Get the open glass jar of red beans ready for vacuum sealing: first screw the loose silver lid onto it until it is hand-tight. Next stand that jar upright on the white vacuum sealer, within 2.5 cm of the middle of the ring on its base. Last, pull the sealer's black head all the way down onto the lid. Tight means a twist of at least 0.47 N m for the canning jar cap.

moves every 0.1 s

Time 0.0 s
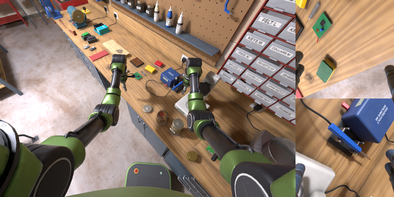C557 R571678400503588548506452588126t500425646i512574647m488574647e564632303 L461679408503588548494548412126t500575645i512426647m488426647e454632310

R500499499t500501500i500499500m500499500 L500499499t500499500i500501500m500501500
R497497499502500501500t500509500i500491500m500491500 L501500498501498500500t500491500i500509500m500509500
R493493500504500502500t500512500i500488500m500488500 L503502498501496499500t500488500i500512500m500512500
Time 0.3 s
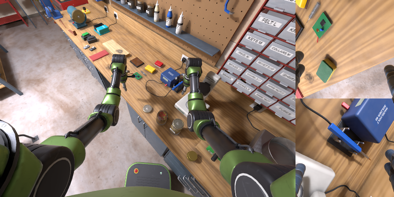C557 R571678400503588548506452587126t500428646i512571647m488571647e564632303 L461679408503588548494548412126t500573646i512429647m488429647e454632310

R486487501508501503500t500511500i500489500m500489500 L508505495502491498500t500489500i500511500m500511500
R478480502512501506500t500510499i500490499m500490499 L512509494503485497500t500489500i500511500m500511500
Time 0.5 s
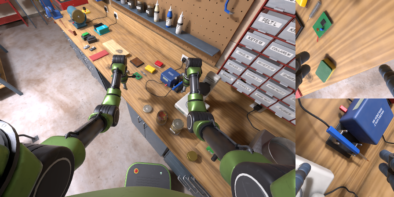C557 R569677400502586551507449586109t500436646i512562647m488562647e563633301 L461680408502587549498549413109t500564646i512437647m488437647e454633310

R470473501517502509500t500503500i500498500m500498500 L517513490504479495500t500497500i500500499m500500499
R463467498521502512500t500516501i500489501m500489501 L521515488504474494500t500490501i500507501m500507501
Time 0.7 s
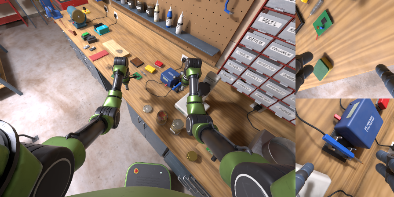C557 R564673401499581558510442581100t500441646i512558647m488558647e562636298 L464682406498586550508550414100t500559646i512442647m488442647e455635307

R459465491523501515500t500502500i500499500m500499500 L524515486504471493500t500497500i500503500m500503500
R459466484523501518500t500514501i500489501m500489501 L524515484503470492500t500497500i500505500m500505500
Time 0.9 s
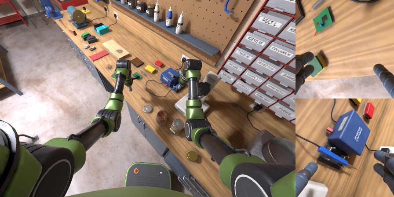C557 R558667401494573568516434573089t500448647i512554647m488554647e561640293 L468684405493585552524552418094t500555646i512444647m488444647e457637305

R461470475523501520500t500498499i500502499m500502499 L524513482502469492500t500499499i500503499m500503499
R464474467522501521500t500497499i500501499m500501499 L524511480501469491500t500489500i500508500m500508500
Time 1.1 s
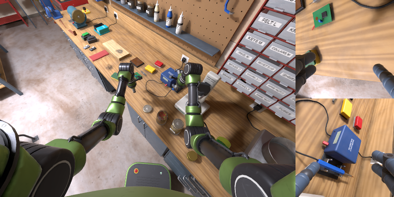C557 R551662398487563577524427564083t500451647i512551648m488551648e561645286 L471687402488585551540551424092t500555646i512446647m488446647e458639302

R467478459521500523500 L524509478499469491500t500474498i500518500m500518500
R470482451520500524500 L523508477499469491500t500501500i500499500m500499500
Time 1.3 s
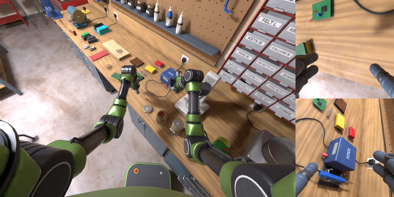C557 R545658392481551584534423555091t500446646i512554647m488554647e560650276 L475688399483586549555549433075t500545646i512452647m488452647e459641299

R472487445518501525500 L523507476498470490500i500495500m500495500
R474491439516502526500 L523505475497470490500t500515500
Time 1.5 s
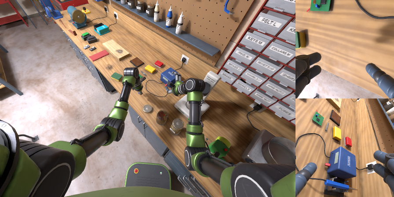C557 R540655384475539588544424547092t500445645i512554646m488554647e560654264 L479690396479587545569545443079t500548646i512451647m488451647e460643296

R476495434515503526500 L522504475496470490500
R478498431513504527500 L522503475496470490500
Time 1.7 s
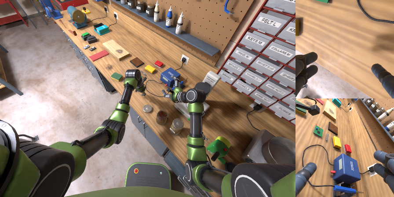C557 R536654374471528592556427540092t500445645i512554646m488554646e560657250 L483691392477589539580540455088t500553646i512448647m488448647e461644294

R480502429511505527500 L521502474495470489500
R482505427508506527500 L522502474495470489500
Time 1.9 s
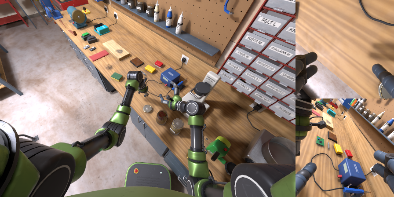C557 R532653363470518594568434534092t500445645i512554646m488554646e559657234 L486691388476591533589534469089t500554646i512448647m488448647e461645292

R483509427506507527500 L521501474495470489500
R484513427503508527500 L521501474494470488500
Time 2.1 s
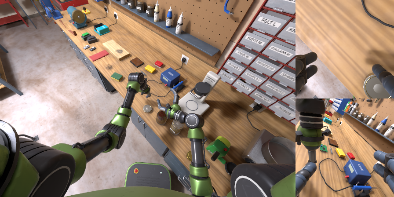C557 R529654351471510595578445529092t500445645i512554646m488554646e559655218 L490692384477594526595528484089t500554646i512448647m488448647e462646290

R486519430500509527500 L521500474494470488500
R488527434496509526500 L521500474494471488500
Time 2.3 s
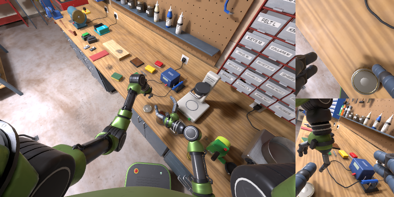C557 R527656340475505597587457525092t500445645i512554646m488554646e562651204 L493692379479596519598521500089t500554646i512448647m488448647e462648287

R490537442492510525500 L521499474493471488500
R492547451489510524500 L521499474493472487500
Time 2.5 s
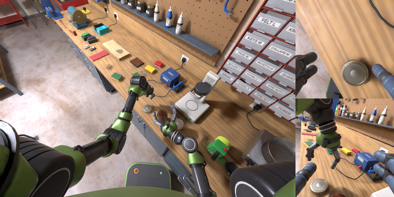C557 R525661330479505598593471521092t500445645i512554646m488554646e567646195 L497692375483598512598515515089t500554646i512448647m488448647e462649285

R494551464487510521500 L519499476493473487500
R496552475486509517500 L517499478493476488500
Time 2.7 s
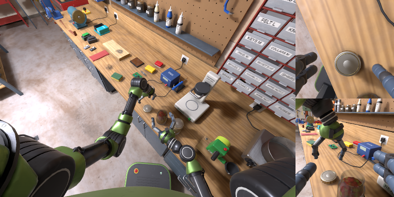C557 R524670324484510598597485517092t500445645i512554646m488554646e573643191 L501692371489599506595509530089t500554646i512448647m488448647e462650282

R497544486488508513500 L514499483494481490500
R498533492491506509500 L510499487496486493500
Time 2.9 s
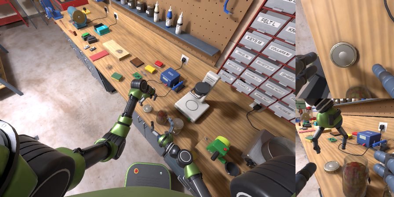C557 R524678321488516598599495513092t500445645i512554646m488554646e578642192 L503692368495600502591504541089t500554646i512448647m488448647e461651280

R498521496494504505500 L506499491498491495500
L502499495
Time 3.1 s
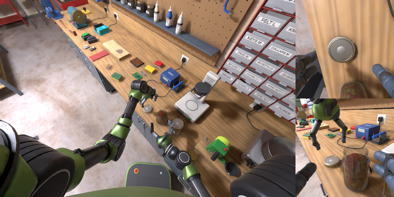C557 R524682320490520597599499511092t500445645i512554646m488554646e580643193 L505692366498600500588502547089t500554646i512448647m488448647e461651279

hold
R499501499
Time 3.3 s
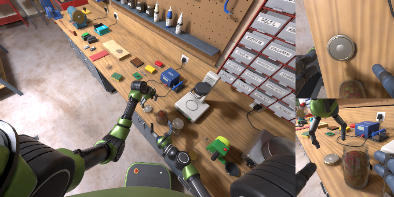C557 R524683320490521597599500510092t500445645i512554646m488554646e581643194 L505692366499600500588501548089t500554646i512448647m488448647e461652278

hold
hold
hold
